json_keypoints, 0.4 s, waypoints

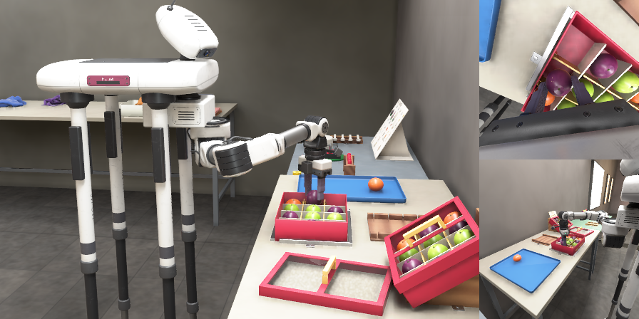R 587 -49 925, 0 0 -100, 68 -73 0, 47. Base. Camera 595 -1858 1481, -13 96 -24, 99 14 -1
{"arm": {"points": [587.0, -49.3, 1045.1, 564.1, -24.9, 925.1, 610.2, -74.0, 925.2]}, "base": [0.0, 0.0, 0.000]}

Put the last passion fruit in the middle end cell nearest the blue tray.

{"arm": {"points": [586.8, -48.7, 1037.5, 564.8, -24.8, 917.5, 609.5, -72.5, 917.6]}, "base": [0.0, -0.2, 0.000]}
